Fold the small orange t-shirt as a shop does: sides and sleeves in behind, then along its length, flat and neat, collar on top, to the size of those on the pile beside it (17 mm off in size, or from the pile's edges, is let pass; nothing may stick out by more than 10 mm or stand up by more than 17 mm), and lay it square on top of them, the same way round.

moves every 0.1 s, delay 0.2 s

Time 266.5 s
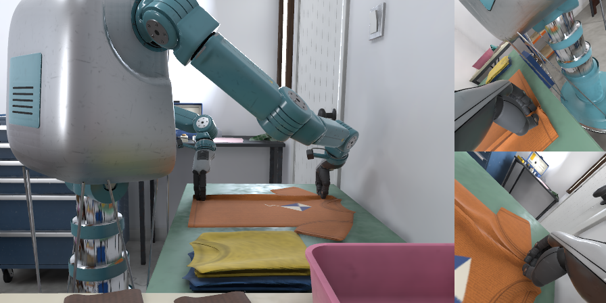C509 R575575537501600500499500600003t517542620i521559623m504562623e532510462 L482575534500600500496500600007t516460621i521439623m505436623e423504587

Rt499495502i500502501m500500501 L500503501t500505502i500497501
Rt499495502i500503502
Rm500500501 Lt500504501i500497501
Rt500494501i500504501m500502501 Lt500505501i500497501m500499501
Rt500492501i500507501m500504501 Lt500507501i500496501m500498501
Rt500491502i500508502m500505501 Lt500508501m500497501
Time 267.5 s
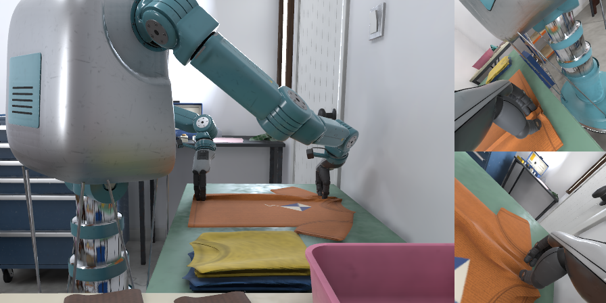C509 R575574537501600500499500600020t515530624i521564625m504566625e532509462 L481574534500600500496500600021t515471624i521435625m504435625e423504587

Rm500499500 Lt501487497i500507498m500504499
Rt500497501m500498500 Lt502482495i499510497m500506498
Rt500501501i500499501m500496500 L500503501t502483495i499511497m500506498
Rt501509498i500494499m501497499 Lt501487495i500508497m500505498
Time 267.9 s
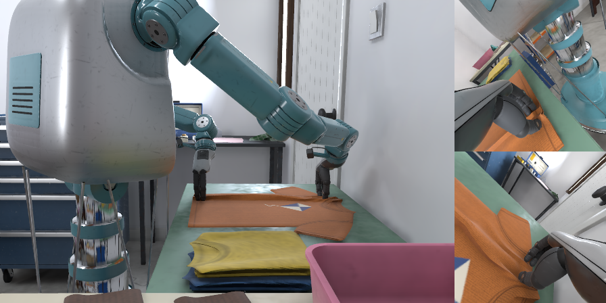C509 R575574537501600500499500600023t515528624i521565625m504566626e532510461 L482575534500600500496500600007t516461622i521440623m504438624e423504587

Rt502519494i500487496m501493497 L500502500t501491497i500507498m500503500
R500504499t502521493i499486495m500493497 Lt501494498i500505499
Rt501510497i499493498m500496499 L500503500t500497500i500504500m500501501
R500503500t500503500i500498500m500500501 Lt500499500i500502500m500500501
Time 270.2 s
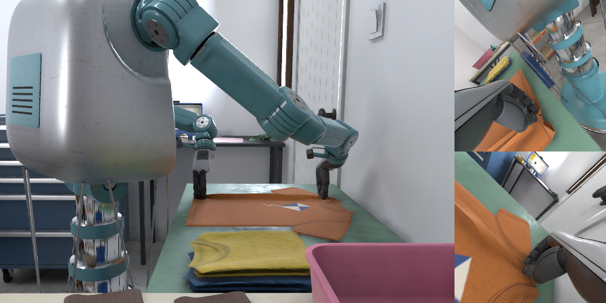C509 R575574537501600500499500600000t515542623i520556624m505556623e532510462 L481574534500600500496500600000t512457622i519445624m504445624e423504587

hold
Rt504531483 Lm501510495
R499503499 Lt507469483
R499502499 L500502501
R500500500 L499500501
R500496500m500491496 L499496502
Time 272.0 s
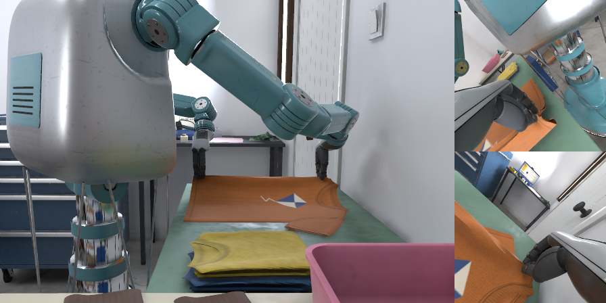C509 R574557541499599513501487599000t516543623i520557625m505553623e534508455 L480557540500600494495506600000t513457622i521445624m504445624e419498594

R499491504504501501500i499475488 L499492504498500500500e498494504
R500496502t504531483 L500496502
L500499501
hold
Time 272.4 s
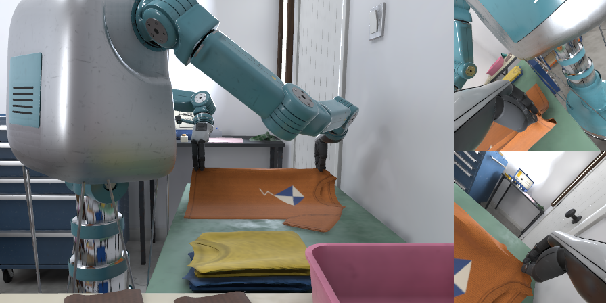C509 R574553543499599517502483599000t518544623i522557625m505551622e534508454 L480554541500600492495508600000t513457622i521445625m504445624e418496596

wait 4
R499497501 L500497502
R499494503501500499500 L500493504499499500500
R500490505502500499500 L500490505
R499487507503500500500 L499487507498500500500
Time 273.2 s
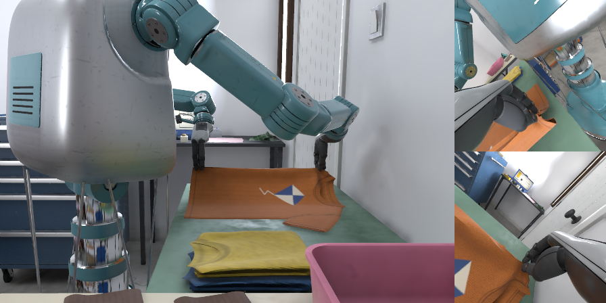C509 R574553543499599517502483598000t518544623i523557626m505550622e534508454 L480553542500600492495508600000t513457622i521445625m504445624e417495596

R499483508504500500500 L499484509497500500500
R499481510504500500500 L499481510497500500500
R499478512505500500500 L499478512497500500500m501511495
R499476513505499500500 L498476514497500500500
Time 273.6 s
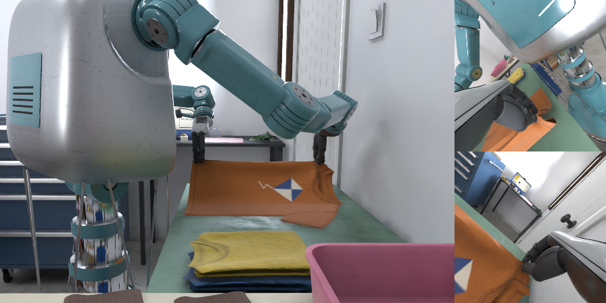C509 R573545547500597523502477597000t518544623i523557626m505550622e535507455 L480545545500599488494512599000t513456622i521445625m504445624e415493599

R498475513505500500500 L499475515496499500500
R498474513505500500500 L499475514496499501500
R499475513506500500500 L498475514497500501500
R499476513506500500500 L499475514497500500500e496487507
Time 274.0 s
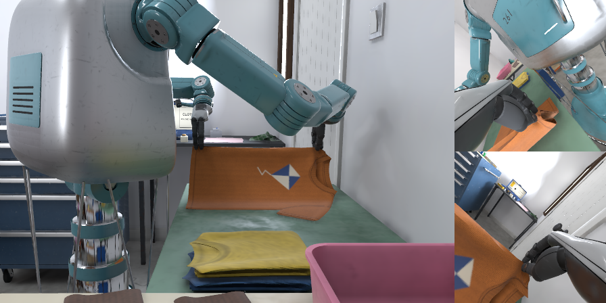C509 R573535553500595530502470595000t518544623i523557626m505550622e536505457 L479535551500598482493518598000t513456622i521445625m505446624e413489602

R499476513506500500500 L499476515496499500500
R498476514505500500500 L498476515496499500500
R498476514505500500500 L498476514496500500500
R499476513505500500500 L499476515497500500500
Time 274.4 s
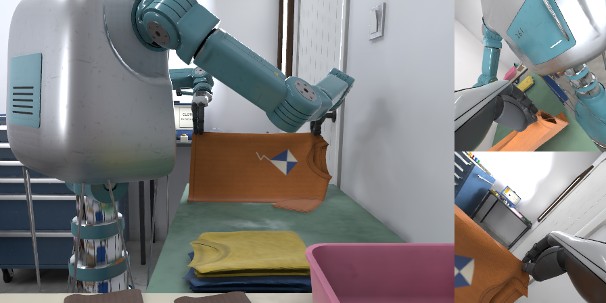C509 R572524559499593538502462593000t518545623i523557626m505550622e537504460 L478524557500597477492523597000t513456622i521445625m505446624e411485604

R499477513505500500500 L499477515497500500500
R499477514505500500500 L499477515496500500500
R498477514505500500500 L498477515496500500500
R498477514505500500500 L499477515497499501500e499488503
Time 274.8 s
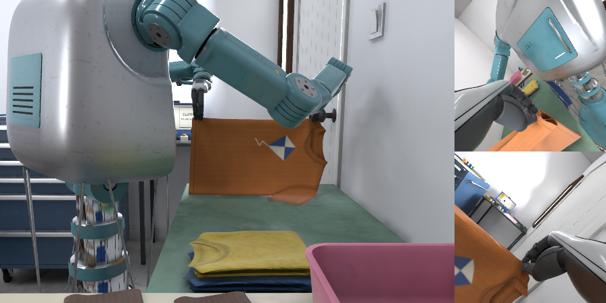C509 R571515564499590544502456590000t518545623i523557626m505550622e538502464 L478515563501596473493527596000t513456622i521445625m505446624e410481606

R498477514505500500500 L499477515497499501500e500487503
R499477514505500500500 L499477515496500500500e500489502
R499478514505500500500 L498478515496500500500
R499478514505500500500 L498478515497500500500
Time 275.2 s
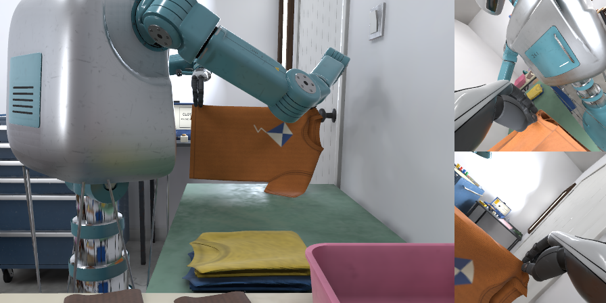C509 R571505571499587550502450587000t518545623i523557626m505550622e538499469 L477504569500595468492532594000t513456622i521445624m505446624e409476607

R499478514505500500500 L499478515497500500500
R498478514504500500500 L499478515497500500500
R498480513504500500500 L499481514497499500500
R499483512504500500500 L499483512497499500500
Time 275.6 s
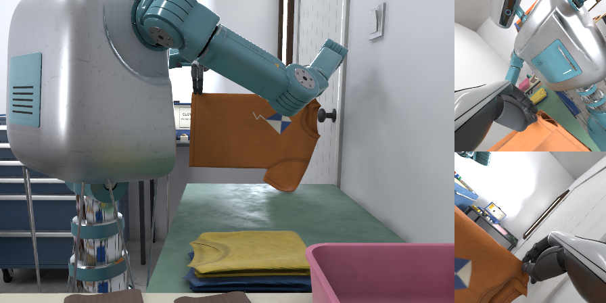C509 R570495577499583556502444583000t518545623i523557626m505550622e538495475 L477495576501593463492537593000t513456622i521445624m505446624e410473607

R499485510503500500500 L499485510497500501500
R500488508503500500500 L499488508
R499491506 L500491506499500500500
R499493504 L500493505
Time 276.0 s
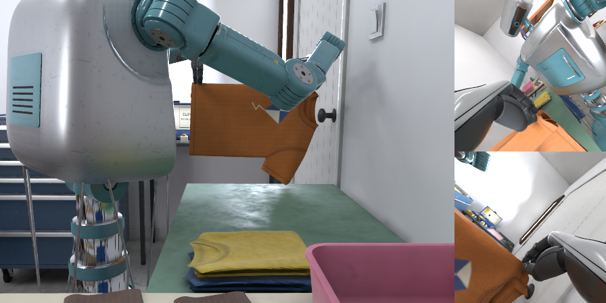C509 R570488582499580560502440580000t518545623i523557626m505550622e538493479 L476487581501591459491541591000t513456622i521445624m505446624e412470607

R500496502501500500500
hold
hold
hold
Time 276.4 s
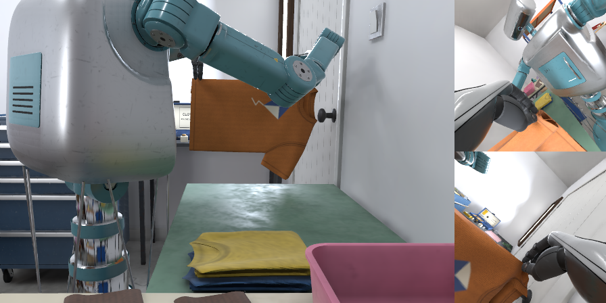C509 R570485584499579562502438579000t518545623i523557626m505550622e538492480 L476485582501591458491542590000t513456622i521445624m505446624e412469607

hold
hold
R500502498 L500502498
R501504495 L500504496
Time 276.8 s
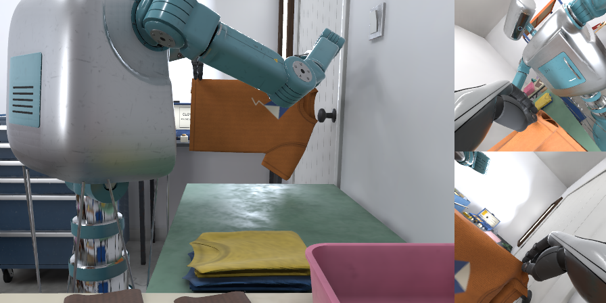C509 R570485584499579562502438579000t518545623i523557626m505550622e538492480 L476485582501591458491542590000t513456622i521445624m505446624e412469607

R501505493 L500505493501501500500
R501506491 L500506491
R501509489 L500508488502501499500e496503501
R501510486499500500500 L500510486502501499500e495501502
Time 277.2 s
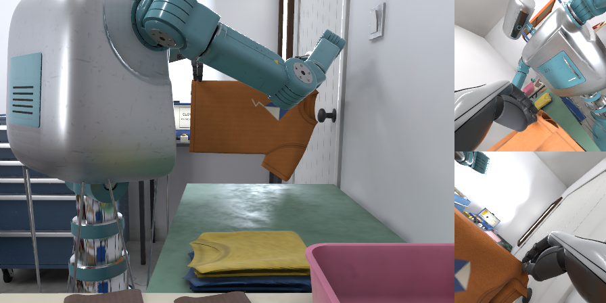C509 R570487581499579562502438579000t518545623i523557626m505550622e538494477 L476487580500591459492541591000t513456622i521445624m505446624e412470607

R501510483 L500511483502501499500e496503501
R501511481 L500511481503500500500e497506500
R501512478 L501511477503500500500e498506500
R500513475e501509473 L501512474503500500500
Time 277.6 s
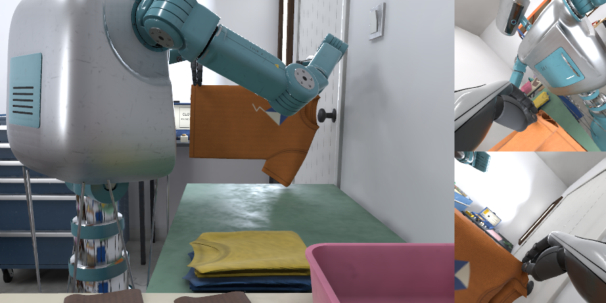C509 R570491575499579561502439579000t518545623i523557626m505550622e538498470 L476491574501593462493538592000t513456622i521445624m505446624e410472607

R501512474 L500512473504500500500
R501512473 L500512473504500500500
R500514474499500501500t504524485 L500513474503500500500
R500514475t503521487 L500514475503500500500
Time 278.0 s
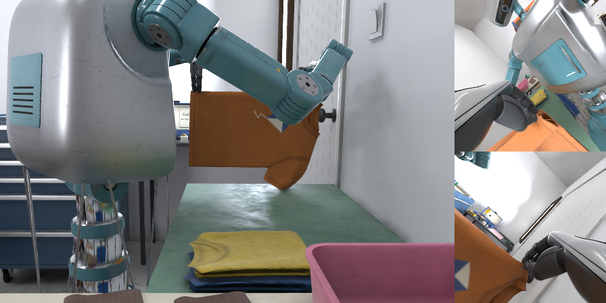C509 R571497564499579561502439579000t516550621i523557626m505549621e538502459 L476497563501595468493532594000t513456622i521445624m505446624e410474607

R501515477t504521487i497482491m500495498 L501514476504500500500
R501515477 L501514476504500500500
R500513482 L500511481
R500506491i497481490 L500506491501500500500
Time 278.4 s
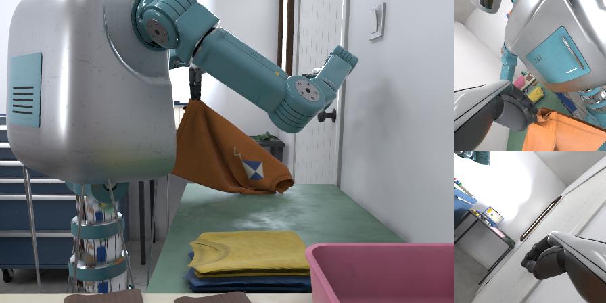C509 R571504552499580561502439580000t514553619i522551624m504550621e536505449 L477504551500597474493526596000t513456622i521445624m505446624e412476606

hold
hold
Rt504517490i497485492m500496499
Rt502510494i499490496m500499501
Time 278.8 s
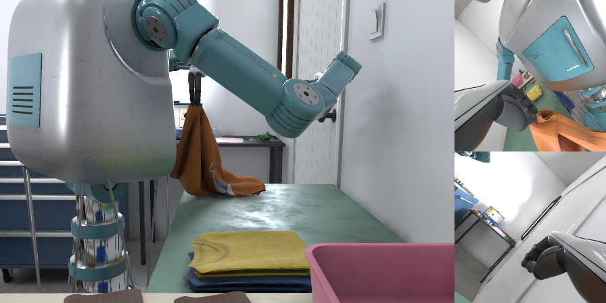C509 R571505550499580560502440580000t514553619i522550624m504550621e535506447 L477505549500597475493525597000t513456622i521445624m505446624e412477606

Rt501503498i499495499m499502502 L500500500
R499501500t500500499i499497500
R498503500498500500500t499495500i498501500m499504502
R496506499497500500500t499486502i499506501m499507503
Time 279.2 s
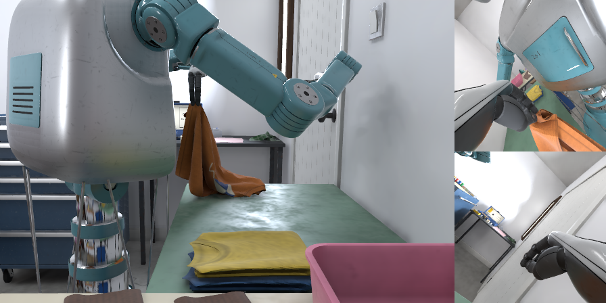C509 R571505550499580560502440580000t515552619i524550625m504550622e535506447 L477505548500597475493525597000t513456622i521445624m505446624e412477606

R493509499495500500500t498483503i500509502m499509504
R491512499493500500500t498482503i501509502m499510503
R489514499492500500500t500489502i500507501m500506501
R488515499491500500500t501493501i499505500m501505500
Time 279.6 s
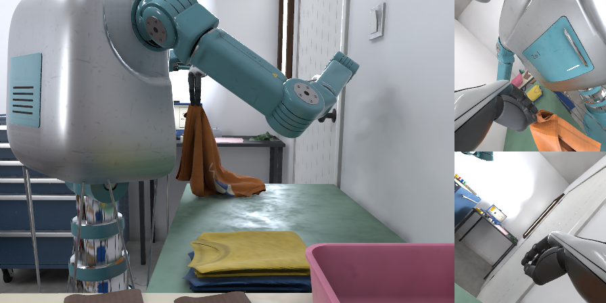C509 R568509549499584554502446584008t513536622i524559627m502558626e535506446 L477505548500597475493525597000t513456622i521445624m505446624e412477605

R487517499491500500500t501495502i499505500m501504500
R487516499491500500500t501496501i499504499m501504500
R487516498491500500500t501496501i499504500m500505500
R488516499491500499500i499503500m500504500
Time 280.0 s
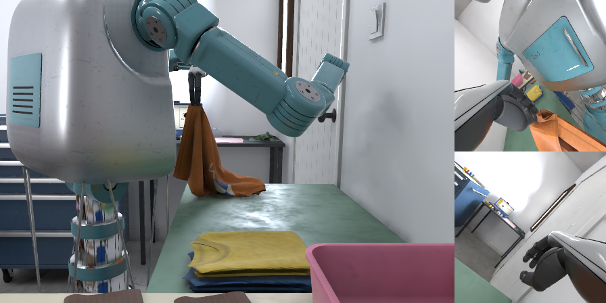C509 R562516548499590543502457590021t514528623i523565626m503564626e535505445 L477505548500597475493525597000t513456622i521445624m505446624e412477605

R488516499491500499500t501495501i499505500m500505500
R487516499490500500500t501497501i499503499
R487516499490500500500t501495500i499505499m501505499
R488516499491499500500t500498500i500502499m501502499
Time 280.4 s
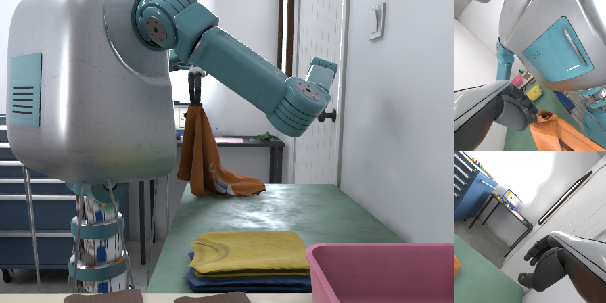C509 R557524547500596530502470595031t515524624i521570626m504570626e535505446 L477505548500597475493525597000t513456622i521445624m505446624e412477605

R488516499491499500500t500494500i500506500m500506500
R488516499491500500500t500497500i500503500m500503500
R489514500492500500500t500494500i500506500m500506500
R491511500494500500500t500497500i500503500m500503500
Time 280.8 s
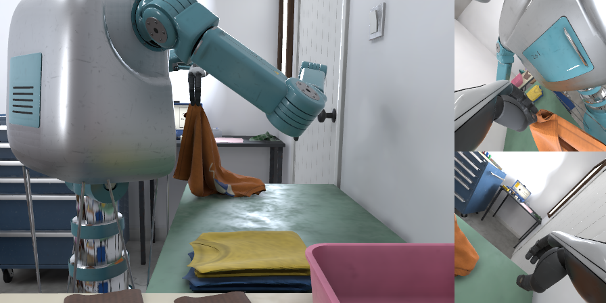C509 R552530546500598518501482598040t515520624i521574625m504575625e535506448 L477505548500597475493525597000t513456622i521445624m505446624e412477605

R493509499495500500500t500495500i500504500m500504500
R496505500
R498502500499500500500i500502500
hold
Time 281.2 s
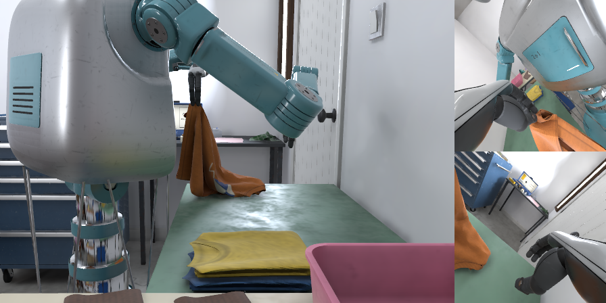C509 R549535546500600509502491600049t515515624i521579625m504579625e535506450 L477505548500597475493525597000t513456622i521445624m505446624e412477605

hold
hold
hold
hold
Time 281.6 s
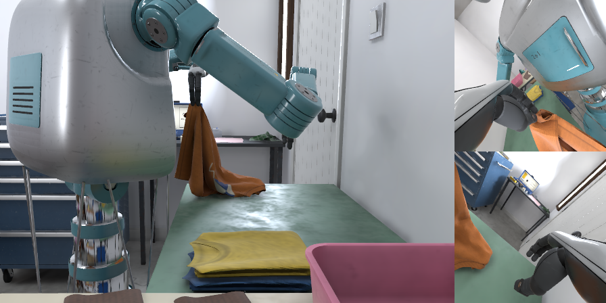C509 R549535546500600509502491600052t515513624i521580625m504580625e535506450 L477505548500597475493525597000t513456622i521445624m505446624e412477605

hold
hold
hold
R498501502
R495503503
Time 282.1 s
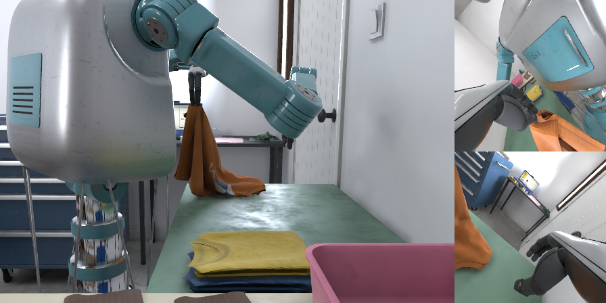C509 R549535546500600509502491600052t515513624i521580625m504580625e535506450 L477505548500597475493525597000t513456622i521445624m505446624e412477605

R492504505499501500500
R491505506
R489507508499501500500
R486509508499501500500
